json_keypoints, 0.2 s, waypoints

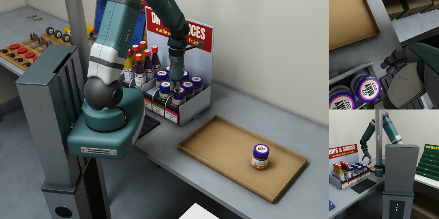R 243 376 192, 2 43 -90, -17 -89 -43, 72, tips 15 3 124, 24 90 125, 6 90 125. Base. Camera 390 -868 963, -14 80 -58, 99 15 -3
{"arm": {"points": [240.4, 324.0, 300.4, 250.8, 416.5, 211.7, 234.7, 334.8, 172.4], "thumb": [15.2, 3.0, 124.2], "index": [23.8, 90.0, 125.2], "middle": [6.3, 90.1, 125.3]}, "base": [0.0, 0.0, 0.000]}

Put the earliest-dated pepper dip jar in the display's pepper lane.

{"arm": {"points": [275.0, 299.1, 310.1, 278.9, 394.3, 223.8, 266.5, 312.9, 182.5], "thumb": [15.4, 2.7, 124.2], "index": [23.7, 91.0, 125.2], "middle": [6.2, 91.2, 125.3]}}
